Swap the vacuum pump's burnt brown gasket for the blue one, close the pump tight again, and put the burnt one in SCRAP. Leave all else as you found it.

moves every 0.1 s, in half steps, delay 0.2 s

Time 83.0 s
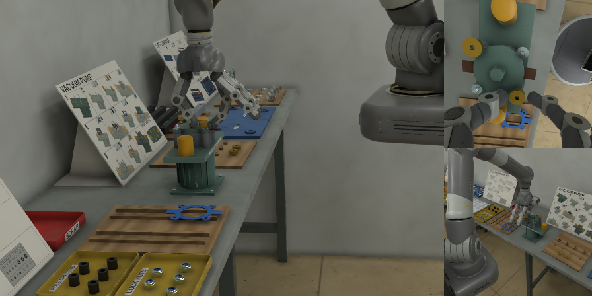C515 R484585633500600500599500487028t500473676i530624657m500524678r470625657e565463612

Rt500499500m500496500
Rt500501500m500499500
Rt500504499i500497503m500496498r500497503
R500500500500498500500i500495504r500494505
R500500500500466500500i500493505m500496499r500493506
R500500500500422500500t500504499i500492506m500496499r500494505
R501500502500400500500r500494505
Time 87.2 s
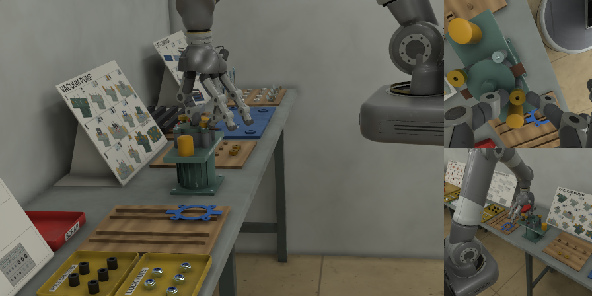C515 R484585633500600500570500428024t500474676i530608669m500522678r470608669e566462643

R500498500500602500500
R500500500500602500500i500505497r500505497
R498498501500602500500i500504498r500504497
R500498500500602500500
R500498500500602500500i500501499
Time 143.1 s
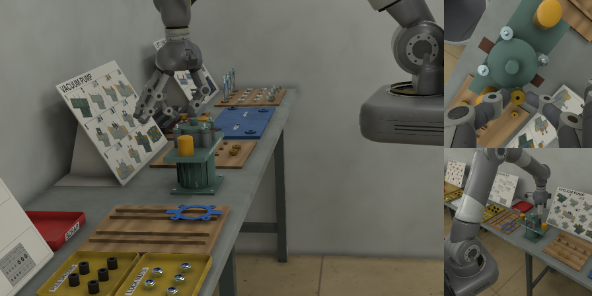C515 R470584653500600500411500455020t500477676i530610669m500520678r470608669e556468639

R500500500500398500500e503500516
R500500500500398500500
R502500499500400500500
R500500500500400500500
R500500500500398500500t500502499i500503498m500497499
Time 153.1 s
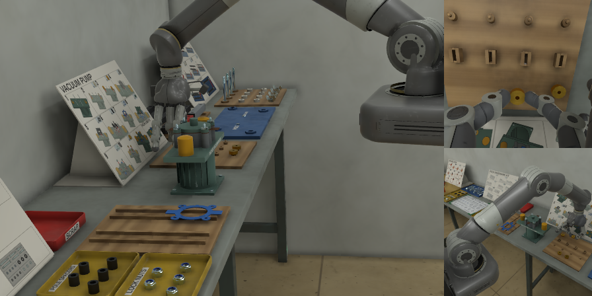C515 R461617711501600499477500403020t500476676i530608669m500520678r470608669e538500675

Rt500499500m500501500
R502500499t500498500m500502500
Rt500497500m500503500
Rt500495500m500504500
Rt500494500i500507495m500506500r500507496
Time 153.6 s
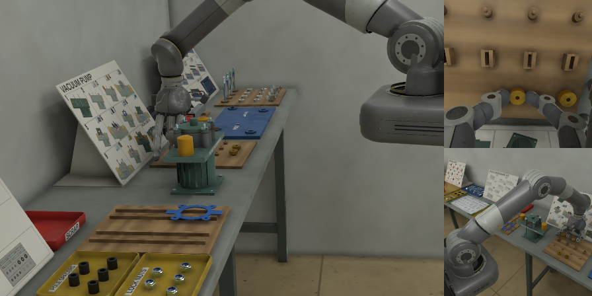C515 R460623712500600500478500403022t500475676i530608669m500521679r470608669e537503676

Rt500495500i500511492r500511492
Rt500496500i500512491m500504500r500512491
Rt500499500i500509492m500501500r500509493
Ri500506495r500506495
Rt500501500i500504496m500498500r500503497
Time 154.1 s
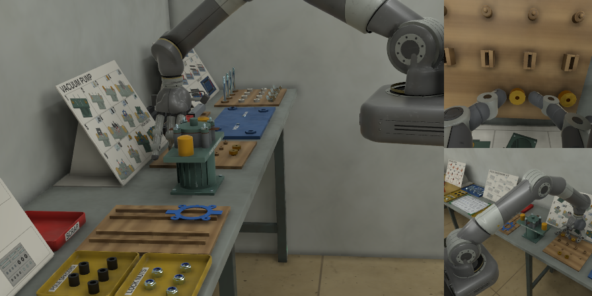C515 R461623712500600500478500403034t500469676i530618663m500527678r470618663e537503676

Rt500504499i500499501m500494498r500499501
Ri500493505r500497502
Rt500502500i500502499m500501500r500505496
R500498500t500501500m500503501r500504496
R501482497
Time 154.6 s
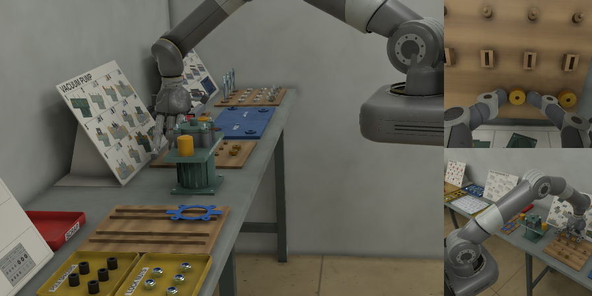C515 R461623712500600500478500403028t500471675i530621660m500523677r470621661e537503676

R501460493500504500500
R505442469500522500500
R510436439500544500500
R513430418500556500500
R514428411500560500500
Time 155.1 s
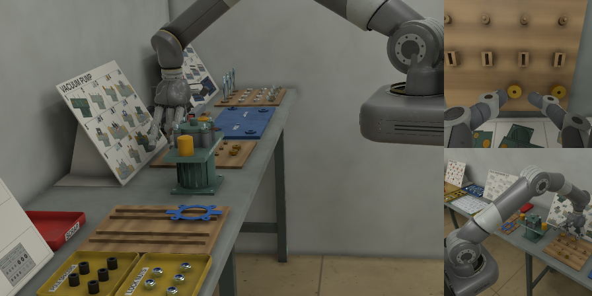C515 R461615709500600500470500405030t500472675i530624658m500525678r470624657e539497673

R514428411499562498500e522438422
R516428410499564498500
R515428408499564498500
R515428408499564498500
R517432407499564498500
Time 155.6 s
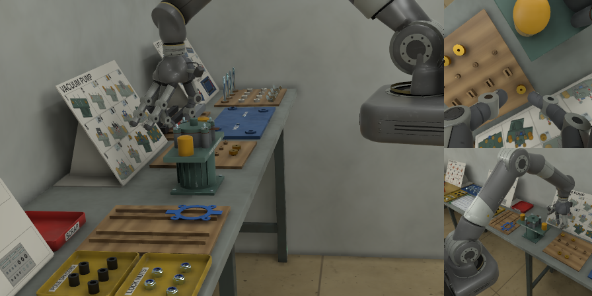C515 R465595685499600500422499437030t500472675i530624658m500525678r470625657e546478653

R521438405499564498500
R528458402499560498500
R536480400499556498500
R534496414499544498500
R527502436499532498500
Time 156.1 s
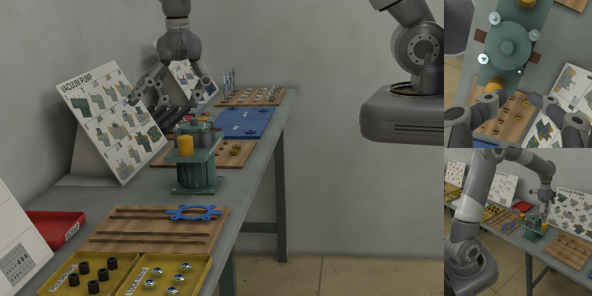C515 R471578658499600501400499494030t500472675i530624658m500525678r470625657e558466636

R515504466497518499500
R505502488
hold
hold
R498514501
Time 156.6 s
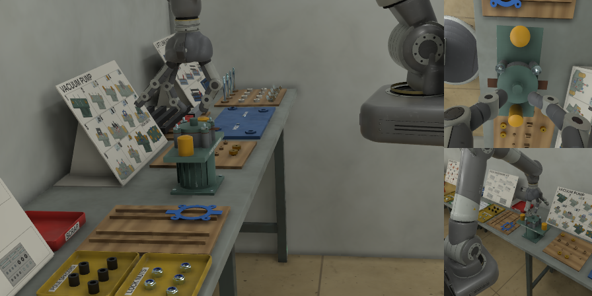C515 R477578643499600500402499520030t500472675i530624658m500525678r470625657e563463630

R496528502
R496534502
R500528500
R502516499
hold
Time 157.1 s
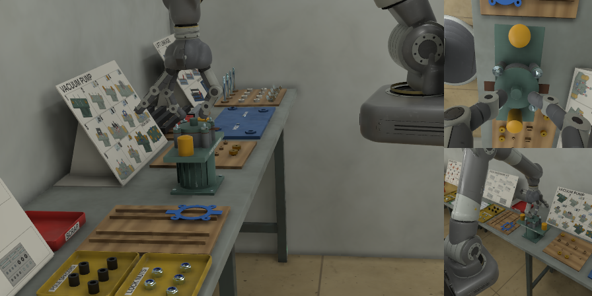C515 R476583644500600500402500520030t500472675i530624658m500525678r470625657e561464630

hold
Rt500503500m500496500
Rt500504500
Rm500495500
Rt500504500m500495500
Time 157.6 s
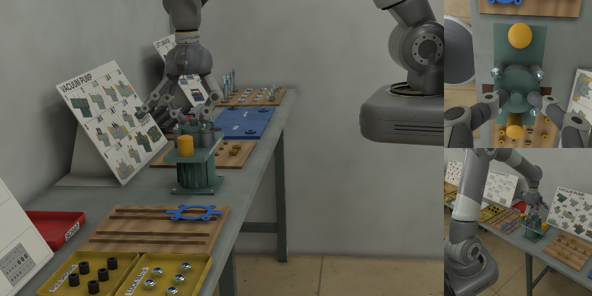C515 R476585643500600500402500520028t500473675i530624658m500524678r470625657e560465630

Rt500504500m500495500
Rt500504500m500495500
Rt500499500m500495500
Rt500499500m500499500
Rt500504499i500499500m500494498r500498502
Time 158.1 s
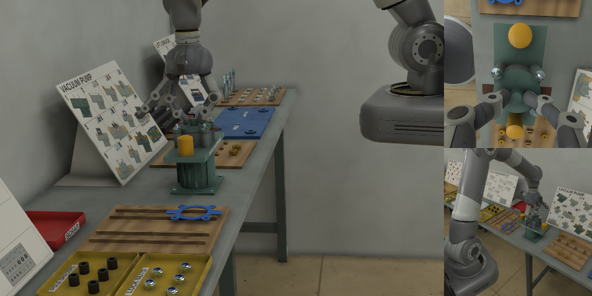C515 R477585643500600500402500520017t500477676i530624658m500517678r470625657e560465630

Rt500508497i500496504m500490495r500494505
Rt500510497i500492507m500486494r500493506
Ri500492506r500492506
Rt500509497i500491506r500492506
Ri500493505r500492506
Ri500492505r500492505
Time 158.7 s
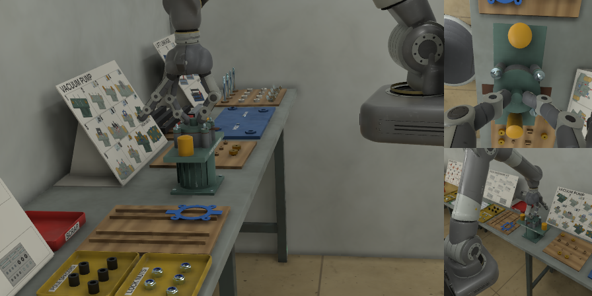C515 R476585643500600500402500520014t500478675i530616664m500516677r470618662e560465630

R500496500i500492505r500492505
R500488500i500493504r500492505
R500478500i500494503r500492505
R501470502i500495502r500492505
R501472502t500507498i500495502m500492497r500493504
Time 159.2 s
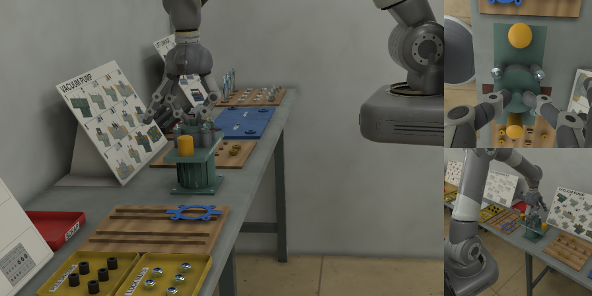C515 R476585643500600500402500520014t500478675i530604672m500516678r470606670e560465630

R498474501i500496502m500496500r500496502
R500476500t500497503i500526483m500506505r500526482
R502486499t500499503m500503504
Rt500500502m500501503
Rt500503501m500497501
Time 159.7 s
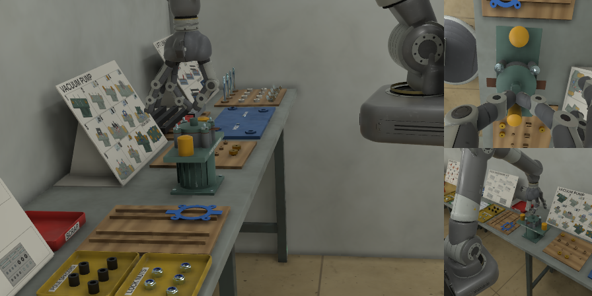C515 R476577644499600500402499520000t500485674i530603673m500507675r470603673e564463630

Rt500505500
Rt500500501m500505500
Rt500490500m500514500
Rt500486500m500517500
hold
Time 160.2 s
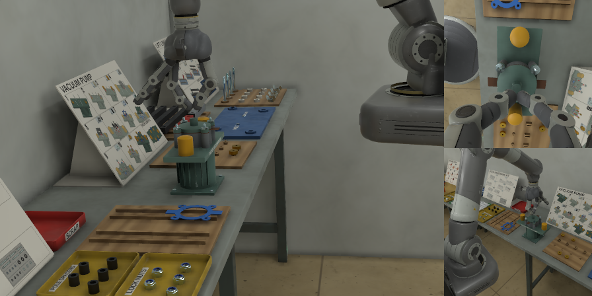C515 R477577644500600500402500520000t500486676i530624657m500508679r470625657e564463630

Rm500507500
hold
hold
hold
hold
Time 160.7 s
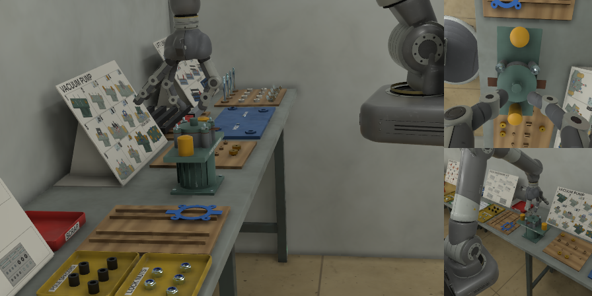C515 R477577644500600500402500520029t500472676i530624657m500525678r470625657e564463630

R500512500
R500526500
R502530499
R501526502
R501522502
R500522500
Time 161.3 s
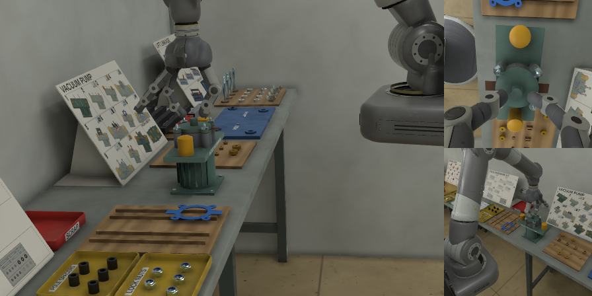C515 R477582643500600500402500520029t500472676i530624657m500525678r470625657e562464630

R502514499
hold
R500502500
Rt500503500m500497500
Rt500505500m500494500
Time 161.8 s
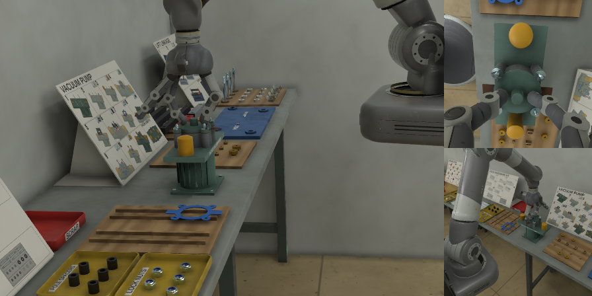C515 R477586643500600500402500520029t500472676i530624657m500525678r470625657e560465630

hold
Rt500506500m500494500
Rt500505500m500494500
Rt500505500m500494500
Rt500502499m500496498
Rt500508497i500496503m500488495r500498502
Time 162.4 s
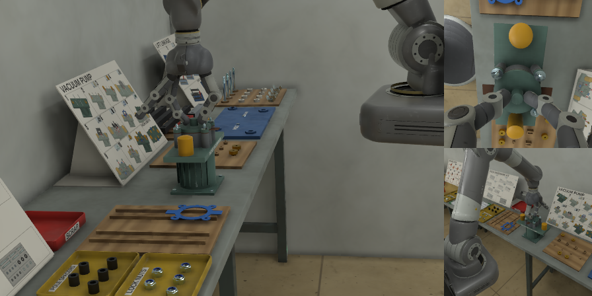C515 R477585643500600500402500520017t500478676i530624657m500518679r470625657e560465630

Rt500513495i500493506m500480491r500494505
Rt500516493i500493506m500477489r500492507
Rt500515494i500492506r500492506
Rt500515494i500492506m500477489r500492506
Ri500492506m500477490r500492506
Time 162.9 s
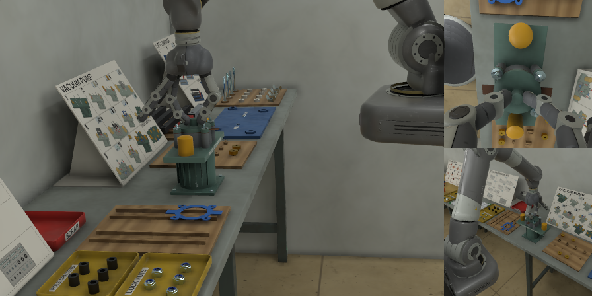C515 R477586643500600500402500520013t500479675i530618663m500516678r470619662e560465630

Ri500492505r500492505
Ri500492505r500492505
Ri500493504r500494504
R501498502i500493504r500493504
R501494502
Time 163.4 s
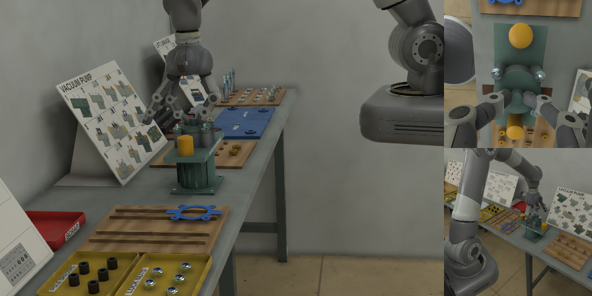C515 R477586643500600500402500520013t500479675i530606671m500516678r470606671e560465630

R500490500i500495502r500497501
R500490500r500497501
R500494500i500497501r500497501
Ri500496502r500495502
R500496500
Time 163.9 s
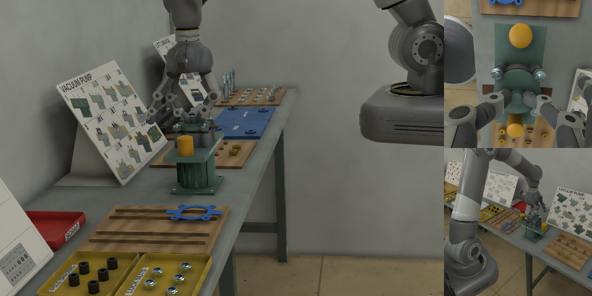C515 R477584643500600500402500520013t500479675i530598675m500516678r470600674e561464630

hold
R500498500
hold
R500496500
R500490500
R500486500
R500484500
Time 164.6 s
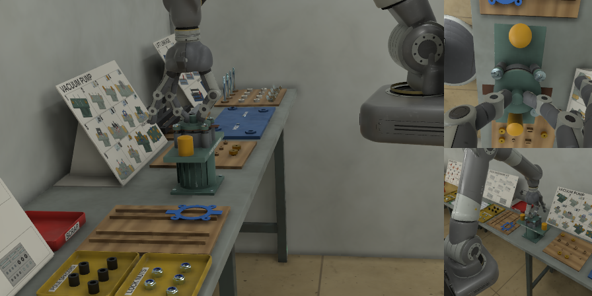C515 R477584643500600500402500520013t500479675i530594677m500516678r470596676e561464630

R500484500
R501482502
R501482502
R500484500
R500488500
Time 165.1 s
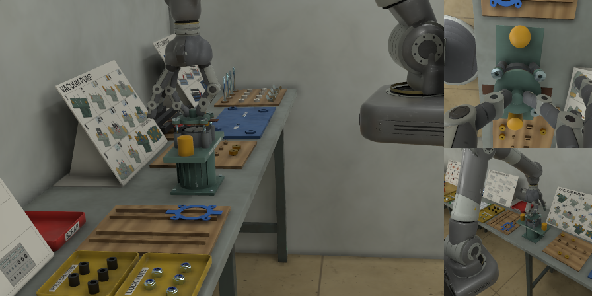C515 R477580643500600500402500520013t500479675i530594677m500516678r470596676e563463630

hold
R500496500
R500498500
hold
hold
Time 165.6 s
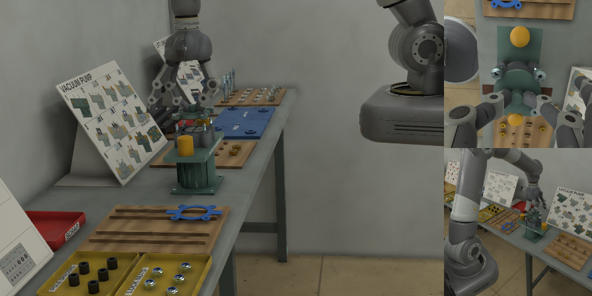C515 R477577644500600500402500520013t500479675i530594677m500516678r470596676e564463630

R500496487
R497494466
R492490444
R492490428
R491494418
R490498411
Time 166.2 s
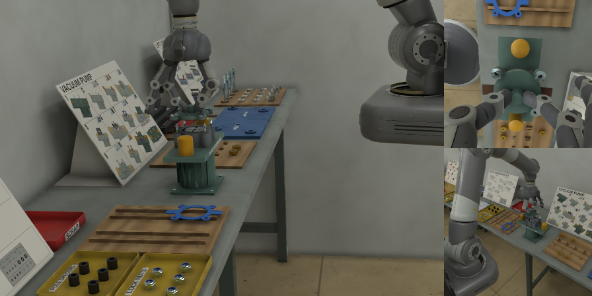C515 R476576636500600500402500520013t500479675i530594677m500516678r470596676e564463628

R489506410500502500500
R492516410
R493526412
R492534415500502500500
R494542420
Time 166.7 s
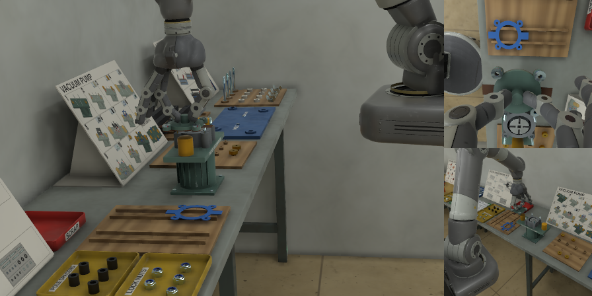C515 R473577612500600500402500521013t500479675i530594677m500516678r470596676e561464621

R496548424498504501500
R496550424498504501500
R496552424
R497554426500502500500
R498552428498504501500
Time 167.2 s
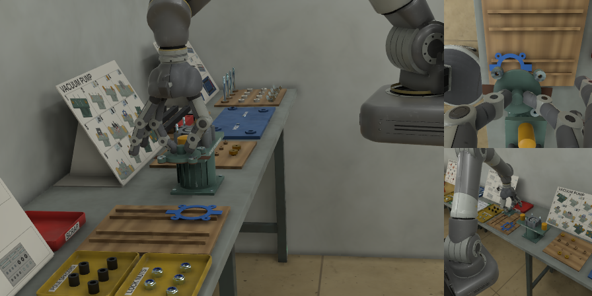C515 R472590590500600500403500523013t500479675i530594677m500516678r470596676e554471611

R496552428499504503500
R495552427
R497548430498502501500
R497542439498504501500
R499534456
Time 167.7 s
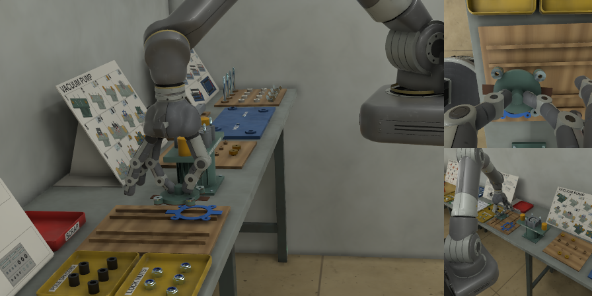C515 R470605569500600501403500526013t500479675i530594677m500516678r470596676e546480600

R499526471
R499520485
R502520495
R499518498
R500520500t500514495m500479491r500499500
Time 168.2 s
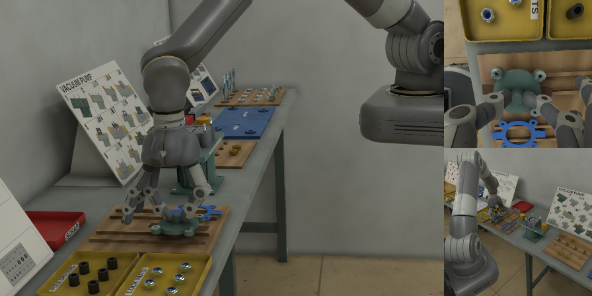C515 R470615558500600500404500528013t500479675i530594677m500516678r470596676e542488593

R501514502t500506498m500490497
Rt500499500m500501500r500501500
Rt500498500m500502500r500501500
Rt500497500m500503500
Rt500496500m500503500
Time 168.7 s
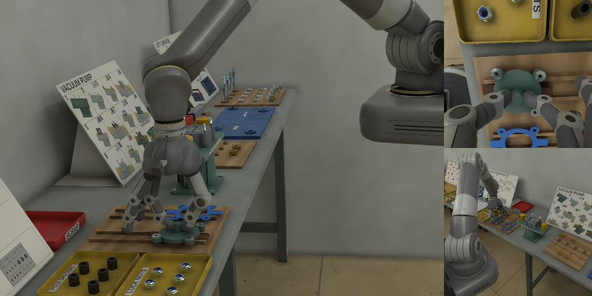C515 R470618557500600500404500528016t500478676i530594677m500517678r470596676e541490592

Rt500493500i500511494m500508500r500511494
Rt500492500i500517491m500509500r500517491
Rt500492501i500517490m500509500r500517490
Rt500493501i500516489r500516489
Rt500496501i500516488r500514489
Rt500502500i500511491m500495499r500509492
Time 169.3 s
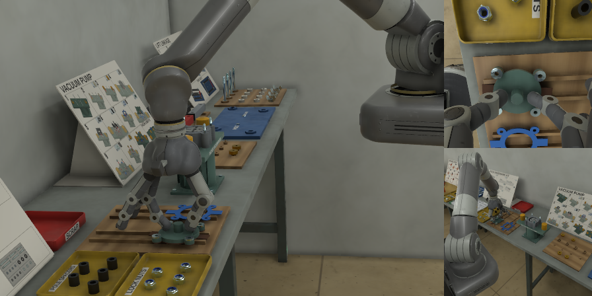C515 R470618558500600500404500528031t500472675i530609669m500526678r470611668e540490592

Rt500510498i500500501m500484496r500499501
Rt500515495i500492506m500476492r500492506
Rt500515495m500480493
R500500500t500509498i500492506m500490497r500492506
Rt500505500i500492505m500496500r500492505
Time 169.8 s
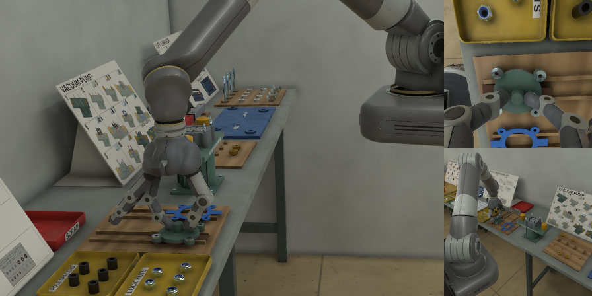C515 R470619558500600500404500528016t500476674i530619662m500516675r470620661e540490592

R500484500t500502500i500492505m500500501r500492505
R500466500t500501500i500493504m500501501r500493504
R502452508i500500501r500501500
R505450520t500499500i500506497m500500499r500506496
R511472550502496499500t500489501i500512492m500512501r500512492
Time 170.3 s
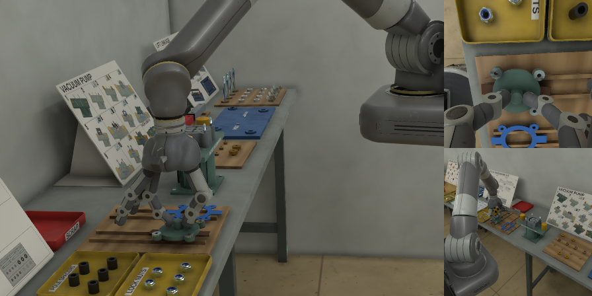C515 R470615557500600500404500528016t500478675i530607670m500517676r470607670e542488593

R517500581503492501500t500480501i500510492m500522502r500512491
R521516597501490502500t500473501i500509493m500529502r500510492
R521516599500490500500t500470501i500507494m500530501r500506495
R518514582500492500500t500469500i500505495m500530500r500504497
R515512562500494500500t500470500m500529500
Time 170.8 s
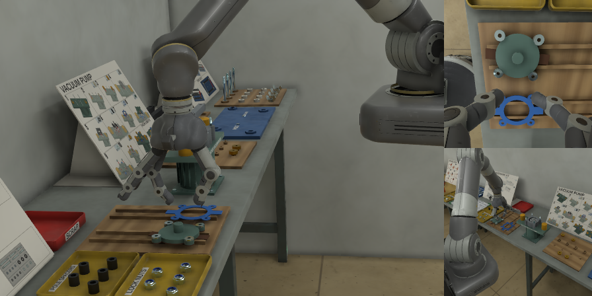C515 R473610574499600501403499523050t500462676i530619662m500536678r470620661e546479602

R509506536t500476500i500504496m500525500r500501499
Rt500484500i500503497
Rt500490499i500503497
R500500500i500503497
Ri500503497
